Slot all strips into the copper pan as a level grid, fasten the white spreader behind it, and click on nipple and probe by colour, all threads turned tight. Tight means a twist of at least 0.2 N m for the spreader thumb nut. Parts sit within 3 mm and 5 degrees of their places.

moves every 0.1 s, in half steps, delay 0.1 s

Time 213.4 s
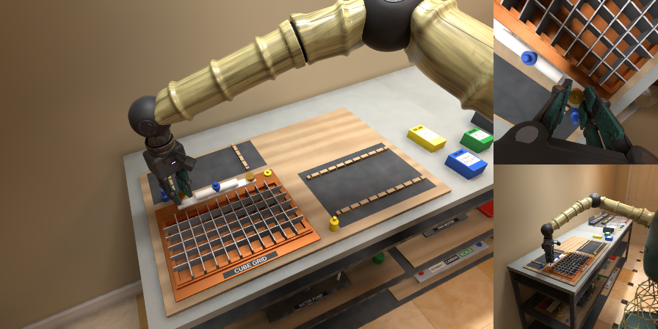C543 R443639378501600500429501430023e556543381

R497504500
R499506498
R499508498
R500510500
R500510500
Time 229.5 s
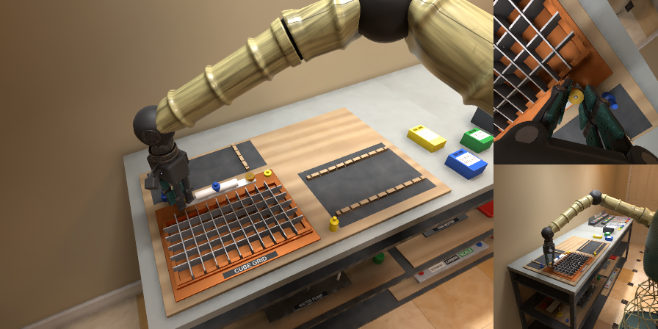C543 R443645378500600500433500574023e551534373

R499498498500608500500
R499498498500610500500
R499498498500610500500e479468463
R499498498502610499500
R499498498499610498500
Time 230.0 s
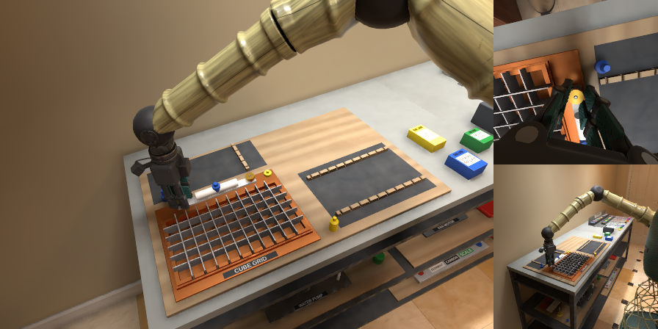C543 R443645378500600500519500598023e547527366

R499498498500610500500e475474459
R499498498500610500500
R498498497500610500500
R498500497500610497500e472478448
R498500497500608497500
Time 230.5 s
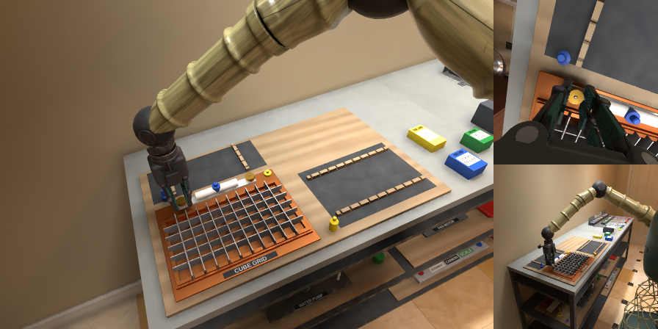C543 R443645378500600500595500532023e540519354

R498500497500608500500
R498500497500610500500
R498500497500610500500e470488442
R498500497500610500500
R498500497500610500500
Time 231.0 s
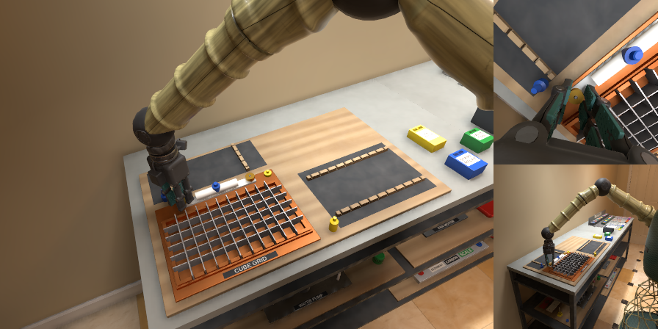C543 R443645378500600500568500427023e530515337

R496500495499610498500e467500442
R496500495499606498500
R496500495500570500500
R496500495500526500500
R496500495500504500500
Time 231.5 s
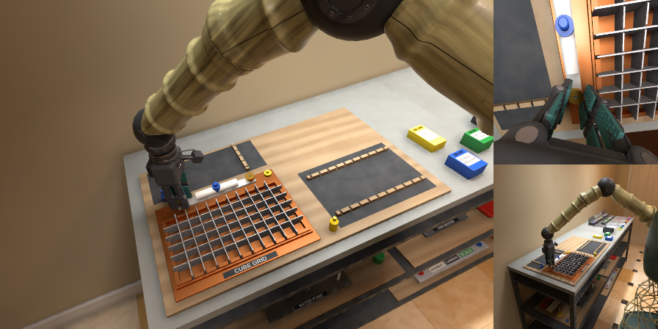C543 R443645378500600500493500400023e524515326

R496500495500500500500
hold
R496500495500498500510
R496500495500498500506
hold
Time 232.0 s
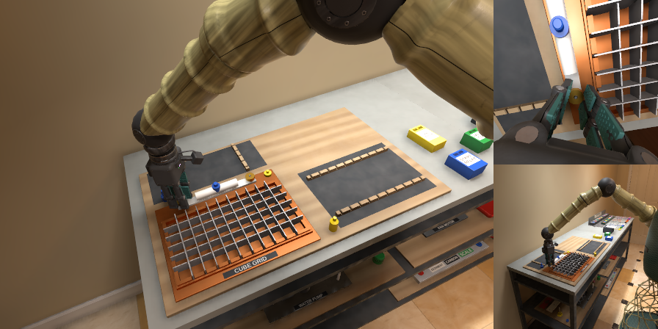C543 R443645378501600500489500401025e523515325

hold
R502500499500496500500
R502500499500464500500
R502500499500424500500e525496547
R500500500498402501500
